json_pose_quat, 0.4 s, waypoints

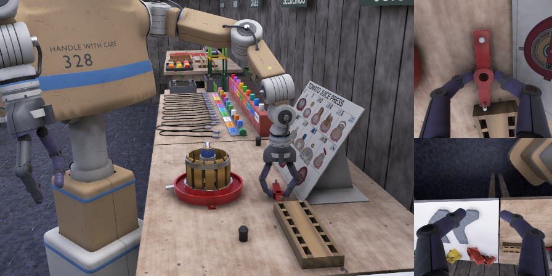R 375 -321 256, 21 2 -98, -59 80 -11, 56, tips 0 -37 146, 0 36 146. L 450 321 20, 0 0 -100, 79 61 0, 31, tips 0 25 146, 0 -22 147. Base. Camera 971 -611 533, -61 73 -31, 77 64 -2
{"right": {"position": [0.375, -0.321, 0.256], "rotation": [0.102, -0.318, 0.942, -0.023], "gripper": 0.056, "thumb": [0.000, -0.037, 0.146], "index": [0.000, 0.036, 0.146]}, "left": {"position": [0.450, 0.321, 0.020], "rotation": [0.000, -0.442, -0.897, 0.001], "gripper": 0.031, "thumb": [0.000, 0.025, 0.146], "index": [0.000, -0.022, 0.147]}, "base": [0.000, 0.000, 0.000]}

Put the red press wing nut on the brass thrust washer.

{"right": {"position": [0.375, -0.320, 0.256], "rotation": [0.102, -0.318, 0.942, -0.022], "gripper": 0.057}, "left": {"position": [0.450, 0.321, 0.034], "gripper": 0.013, "thumb": [0.000, 0.017, 0.144], "index": [0.000, -0.013, 0.144]}, "base": [0.000, 0.000, -0.001]}
